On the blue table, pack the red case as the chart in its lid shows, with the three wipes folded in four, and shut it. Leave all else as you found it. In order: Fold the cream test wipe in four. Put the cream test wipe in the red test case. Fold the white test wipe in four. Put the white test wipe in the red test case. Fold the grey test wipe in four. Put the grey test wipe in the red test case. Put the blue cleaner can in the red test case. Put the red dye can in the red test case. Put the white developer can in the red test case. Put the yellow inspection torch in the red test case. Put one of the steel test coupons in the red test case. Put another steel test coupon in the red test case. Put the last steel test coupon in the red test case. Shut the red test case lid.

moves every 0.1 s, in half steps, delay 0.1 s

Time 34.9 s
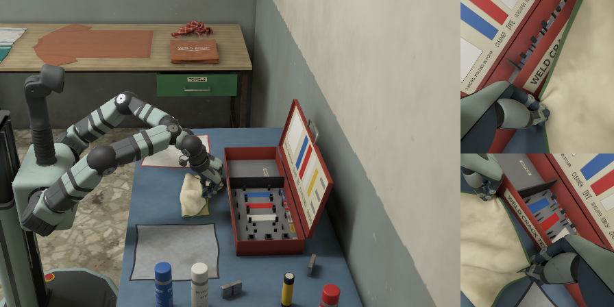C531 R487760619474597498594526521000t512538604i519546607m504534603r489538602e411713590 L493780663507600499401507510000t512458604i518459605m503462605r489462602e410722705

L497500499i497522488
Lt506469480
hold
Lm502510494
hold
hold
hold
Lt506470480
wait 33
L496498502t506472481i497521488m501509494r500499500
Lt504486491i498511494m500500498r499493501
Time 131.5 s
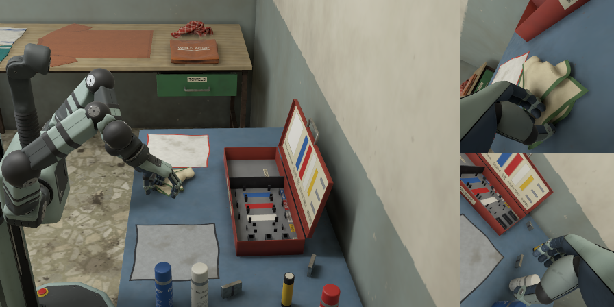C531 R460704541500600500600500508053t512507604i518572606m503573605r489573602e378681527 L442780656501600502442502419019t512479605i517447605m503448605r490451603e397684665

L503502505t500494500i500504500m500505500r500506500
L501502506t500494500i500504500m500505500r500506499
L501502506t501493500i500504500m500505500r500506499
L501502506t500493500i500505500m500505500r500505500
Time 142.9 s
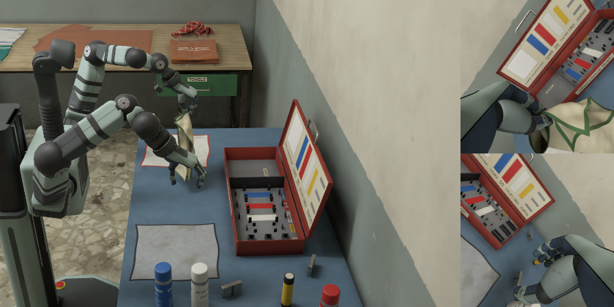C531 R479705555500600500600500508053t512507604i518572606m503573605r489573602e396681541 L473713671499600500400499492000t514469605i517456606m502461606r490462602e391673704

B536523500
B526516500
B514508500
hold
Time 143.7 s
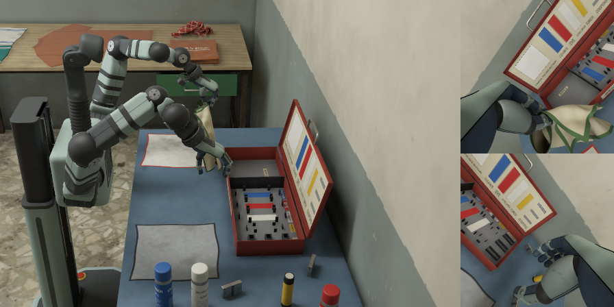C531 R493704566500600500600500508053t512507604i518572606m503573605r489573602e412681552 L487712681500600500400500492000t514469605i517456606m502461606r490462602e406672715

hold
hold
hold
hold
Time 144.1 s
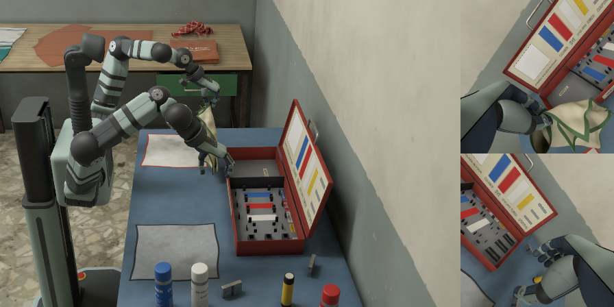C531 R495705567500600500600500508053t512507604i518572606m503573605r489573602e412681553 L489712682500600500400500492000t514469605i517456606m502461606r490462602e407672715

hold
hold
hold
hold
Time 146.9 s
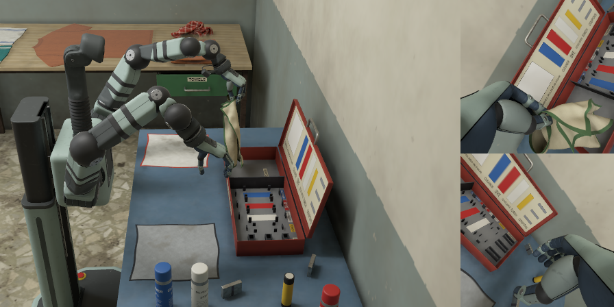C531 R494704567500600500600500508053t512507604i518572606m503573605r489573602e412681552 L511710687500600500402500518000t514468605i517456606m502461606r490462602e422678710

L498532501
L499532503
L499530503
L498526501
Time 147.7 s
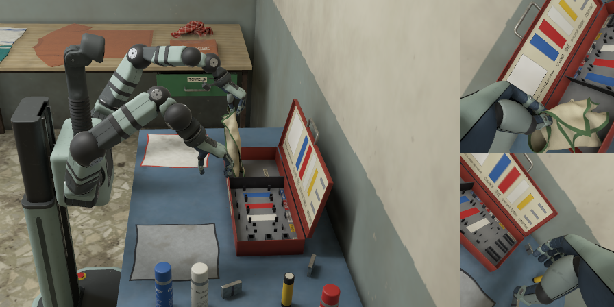C531 R495704567500600500600500508053t512507604i518572606m503573605r489573602e412681552 L511721687500600499402500518000t514468605i517456606m502461606r490462602e422680716

hold
hold
hold
hold
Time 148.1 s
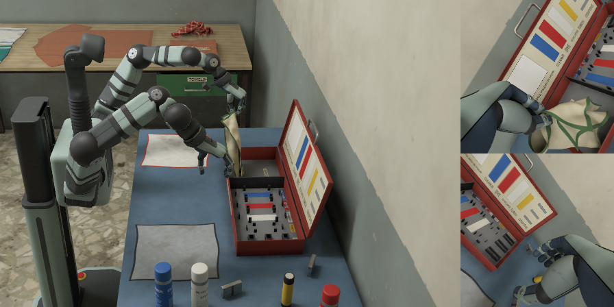C531 R495704567500600500600500508053t512507604i518572606m503573605r489573602e412681552 L512721687500600500402500518000t514468605i517456606m502461606r490462602e422680716

hold
hold
hold
hold
hold
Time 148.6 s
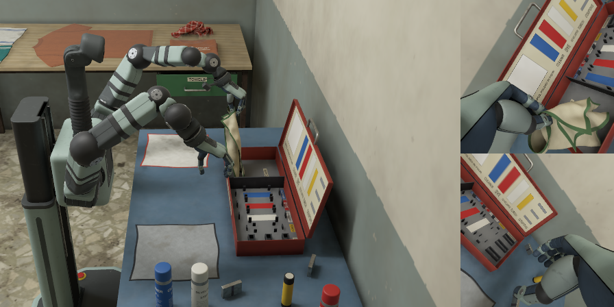C531 R494704567500600500600500508053t512507604i518572606m503573605r489573602e412681552 L512721687500600500402500518000t514468605i517456606m502461606r490462602e422680716

hold
hold
hold
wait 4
L505500502
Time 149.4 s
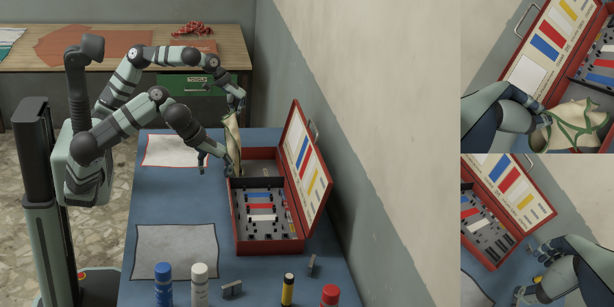C531 R494704567500600500600500508053t512507604i518572606m503573605r489573602e412681552 L512721687500600500402500518000t514468605i517456606m502461606r490462602e422680716

L512504503
L517506503
L519506502
L519506502502500499500
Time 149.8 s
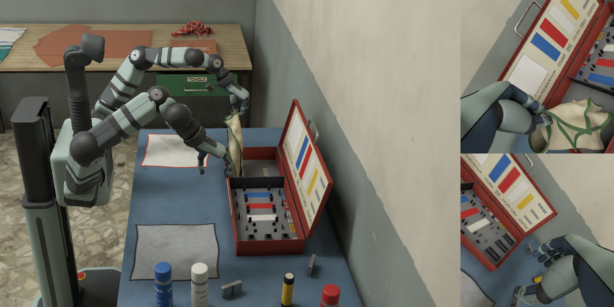C531 R495704567500600500600500508053t512507604i518572606m503573605r489573602e412681552 L515722687500600499402500518000t514468605i517456606m502461606r490462602e424681715

L519506502
L519508502
L520510504
L521512503500498500500
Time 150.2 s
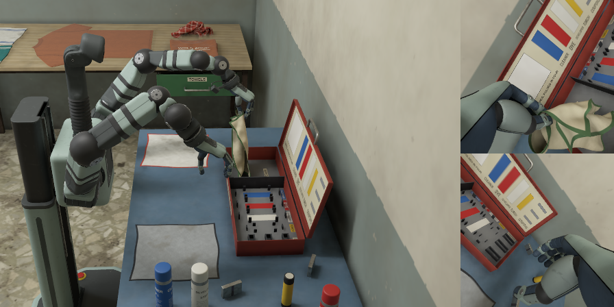C531 R494704567500600500600500508053t512507604i518572606m503573605r489573602e412681552 L520723687500600500402500518000t514468605i517456606m502461606r490462602e428683712

L521514503
L519516502500498500500
L519518502
L520520504499496498500
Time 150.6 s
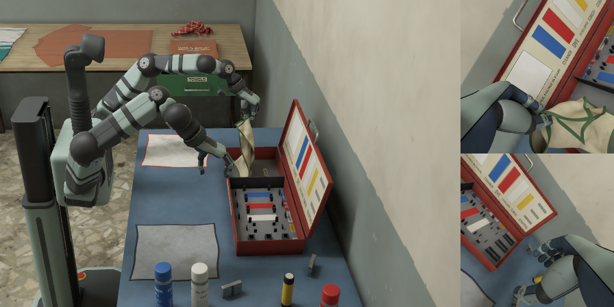C531 R495705567500600500600500508053t512507604i518572606m503573605r489573602e412681552 L525727688500600501401500517000t514468605i517456606m502461606r490462602e432686709

L520522504
L519524502500496500500
L519526502
L519526502500498500500
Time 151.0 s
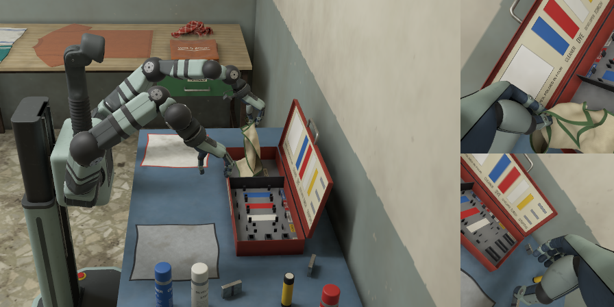C531 R494704567500600500600500508053t512507604i518572606m503573605r489573602e412681552 L530732688500600501401500514000t514468605i517456606m502461606r490462602e436689708

L518524505500496500500
L518524505499496498500
L516524501499496498500
L516522501500496500500
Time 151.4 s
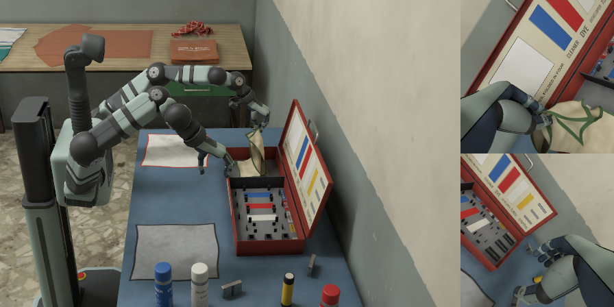C531 R495704567500600500600500508053t512507604i518572606m503573605r489573602e412681552 L534738689500600500401500512000t514468605i517456606m502461606r490462602e440693706

L514524502500496500500
L514524502500494500500
L513524505
L512520503499496498500
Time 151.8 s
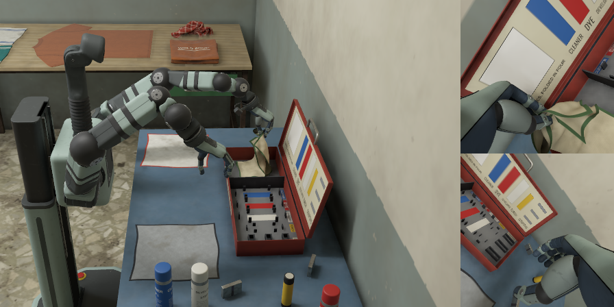C531 R495704567500600500600500508053t512507604i518572606m503573605r489573602e412681552 L538744689500600501400499508000t514468605i517456606m502461606r490462602e444697704

L512520503499496498500
L510520502500496500500
L508522503500496500500
L508518503
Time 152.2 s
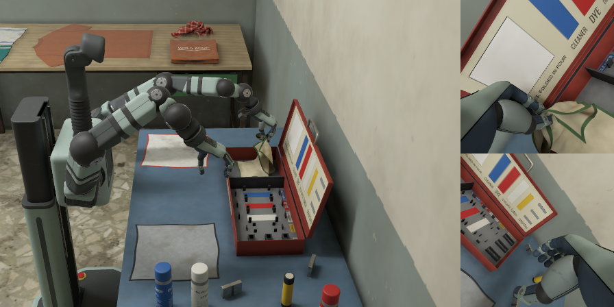C531 R494704567500600500600500508053t512507604i518572606m503573605r489573602e412681552 L541749689500600500400500505000t514468605i517456606m502461606r490462602e446701702

L508518503500498500500
L508516503500496500500
L505514502
hold
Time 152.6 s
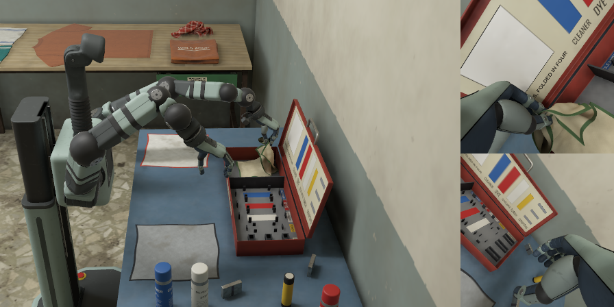C531 R495704567500600500600500508053t512507604i518572606m503573605r489573602e412681552 L544753689500600500400500503000t514468605i517456606m502461606r490462602e449704701

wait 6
L496500502
hold
hold
hold
L501496502500498496500
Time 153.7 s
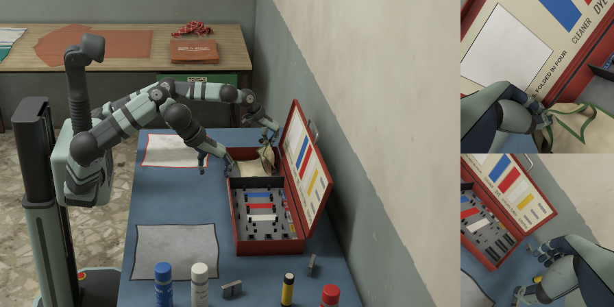C531 R494704567500600500600500508053t512507604i518572606m503573605r489573602e412681552 L544753689500600500400500503000t514468605i517456606m502461606r490462602e449705701

L503494501499498494500
L504494500498498492500
L504494500499498489500
L504492500499498489500
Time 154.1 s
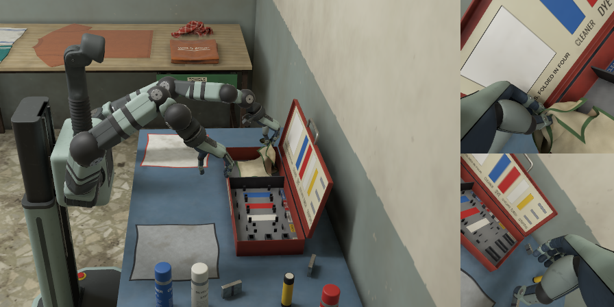C531 R494704567500600500600500508053t512507604i518572606m503573605r489573602e412681552 L545753689504600500400504501000t514468605i517456606m502461606r490462602e449705702

L506490499499498489500
L506492499499498489500
L504494500499498489500
L504494500500498491500e503506505
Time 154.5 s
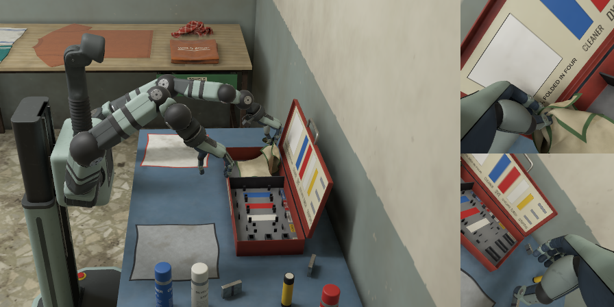C531 R494704567500600500600500508053t512507604i518572606m503573605r489573602e412681552 L548751689512599500401512500000t514468605i517456606m502461606r490462602e448703704

L502494499498498492500
hold
L498498501
hold
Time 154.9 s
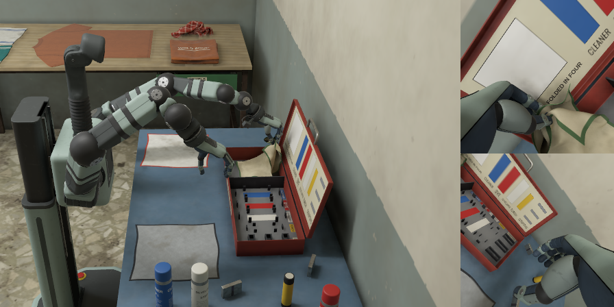C531 R495704567500600500600500508053t512507604i518572606m503573605r489573602e412681552 L549750688517598500402517499000t514468605i517456606m502461606r490462602e447703706

hold
hold
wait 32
L493504503501500502500
L488512503502500504500
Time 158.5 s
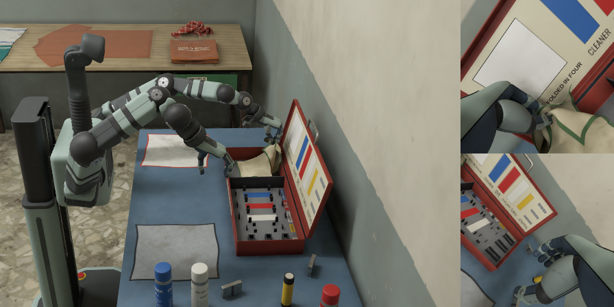C531 R494704567500600500600500508053t512507604i518572606m503573605r489573602e412681552 L549750688517598500402517499000t514468605i517456606m502461606r490462602e447703705

L486516502500500504500
L486516502500498504500
L483518501501498506500
L481520502499500507500
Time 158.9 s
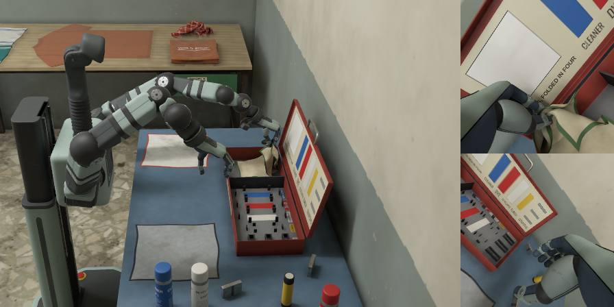C531 R494704567500600500600500508053t512507604i518572606m503573605r489573602e412681552 L547754688514599500401514498000t514468605i517456606m502461606r490462602e447703706

L481522502499500507500
L478520501501498506500
L476522500501496506500
L476520500499496507500
